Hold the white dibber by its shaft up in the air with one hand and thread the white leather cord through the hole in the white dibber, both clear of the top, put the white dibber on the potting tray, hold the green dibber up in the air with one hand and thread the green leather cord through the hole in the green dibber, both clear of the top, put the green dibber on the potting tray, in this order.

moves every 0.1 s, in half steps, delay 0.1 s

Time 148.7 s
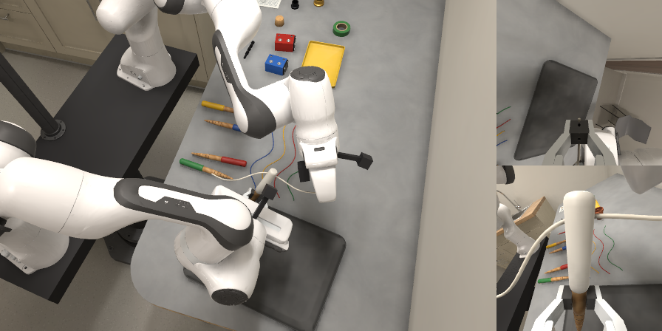C561 R490730354516537591586541468015e379653326 L531722346516582445495445417000e454676470

hold
hold
hold
hold
hold
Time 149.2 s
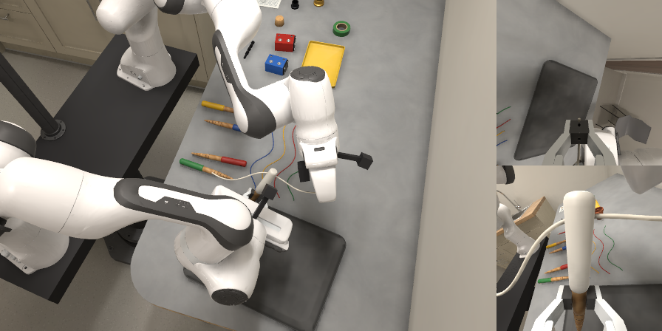C561 R490730354516537591586541468015e379653326 L531722346516582445495445417000e454676470

hold
hold
hold
hold
L500500500500500500514
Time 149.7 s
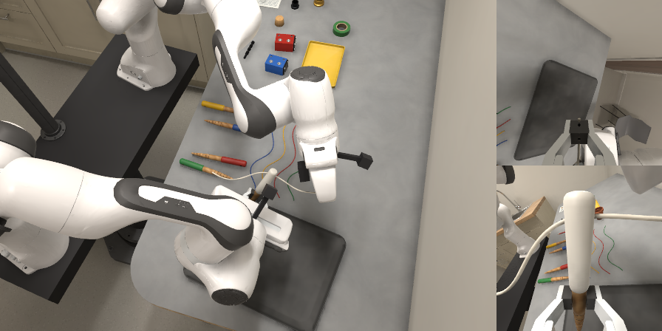C561 R490730354516537591586541468015e379653326 L531722346516582445495445417000e454676470

hold
hold
hold
hold
hold
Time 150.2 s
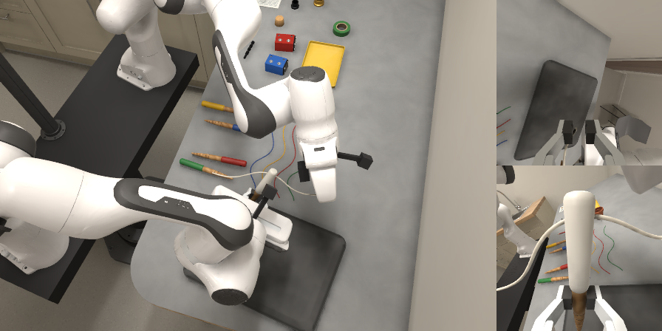C561 R490730354516537591586541468015e379653326 L531722346516582445495445417014e454676470

R498504497494498502500 L499490503
R493514485481498500500 L498470508
R488524474465496501500 L496444517500504496500
R483536461449494502500 L493422530501514490500
R481548455438492503500 L489432554501526483500
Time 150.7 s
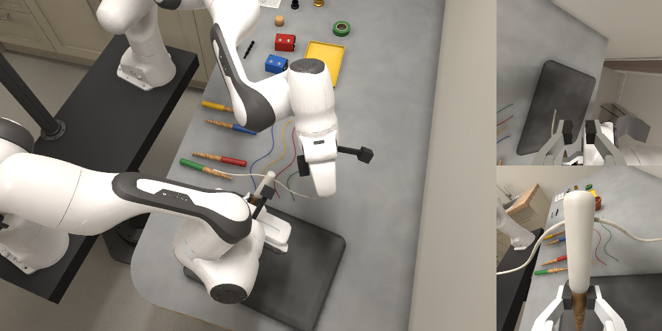C561 R489733350515549586586536464015e378651327 L531715347517582445494445417014e454672472

R479558452436492503500 L485470588500536474500
R482568452434492504500 L480522607501542468500
R483574459435490506500 L480560607502544466500
R489576467436488507500 L482582599502544466500
R491580475436488507500 L485588600503544467500
